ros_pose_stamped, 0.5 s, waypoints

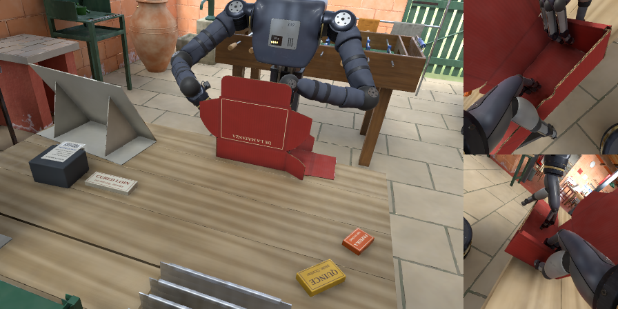R 536 -99 821, 0 16 -99, 0 99 16, 5, tips 15 39 123, 20 58 124, 4 59 124, -12 60 121, -28 62 109. L 477 65 805, -14 3 -99, -97 21 14, 96, tips 15 9 124, 21 -101 126, 4 -102 125, -12 -101 121, -28 -100 105. Base. Camera 1594 269 1422, -81 -26 -52, -33 94 5
right_pose: {position: {x: 0.5364, y: -0.0985, z: 0.8206}, orientation: {x: 0.000, y: -0.997, z: -0.079, w: 0.000}}
right_gripper: {position: 0.0046}
right_thumb: {thumb_x: 0.0153, thumb_y: 0.0388, thumb_z: 0.1227}
right_index: {index_x: 0.0201, index_y: 0.0577, index_z: 0.1242}
right_middle: {middle_x: 0.0041, middle_y: 0.0590, middle_z: 0.1237}
right_ring: {ring_x: -0.0124, ring_y: 0.0604, ring_z: 0.1210}
right_little: {little_x: -0.0278, little_y: 0.0622, little_z: 0.1088}
left_pose: {position: {x: 0.4771, y: 0.0651, z: 0.8050}, orientation: {x: 0.626, y: -0.777, z: -0.055, w: 0.043}}
left_gripper: {position: 0.0956}
left_thumb: {thumb_x: 0.0148, thumb_y: 0.0090, thumb_z: 0.1239}
left_index: {index_x: 0.0213, index_y: -0.1011, index_z: 0.1255}
left_middle: {middle_x: 0.0038, middle_y: -0.1022, middle_z: 0.1253}
left_ring: {ring_x: -0.0124, ring_y: -0.1012, ring_z: 0.1211}
left_little: {little_x: -0.0276, little_y: -0.0998, little_z: 0.1047}
base: {forward: 0.0000, left: 0.0000, turn_left: 0.000}

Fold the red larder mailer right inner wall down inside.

right_pose: {position: {x: 0.5373, y: -0.0969, z: 0.8183}, orientation: {x: -0.005, y: -0.997, z: 0.077, w: 0.000}}
right_gripper: {position: 0.0000}
right_thumb: {thumb_x: 0.0173, thumb_y: 0.0640, thumb_z: 0.1118}
right_index: {index_x: 0.0204, index_y: 0.0457, index_z: 0.1202}
right_middle: {middle_x: 0.0049, middle_y: 0.0515, middle_z: 0.1216}
right_ring: {ring_x: -0.0124, ring_y: 0.0576, ring_z: 0.1199}
right_little: {little_x: -0.0277, little_y: 0.0597, little_z: 0.1088}
left_pose: {position: {x: 0.4735, y: 0.0666, z: 0.7980}, orientation: {x: 0.625, y: -0.776, z: -0.068, w: 0.053}}
left_gripper: {position: 0.0799}
left_thumb: {thumb_x: 0.0150, thumb_y: 0.0077, thumb_z: 0.1243}
left_index: {index_x: 0.0213, index_y: -0.1010, index_z: 0.1255}
left_middle: {middle_x: 0.0038, middle_y: -0.0950, middle_z: 0.1270}
left_ring: {ring_x: -0.0123, ring_y: -0.1014, ring_z: 0.1211}
left_little: {little_x: -0.0278, little_y: -0.1015, little_z: 0.1044}
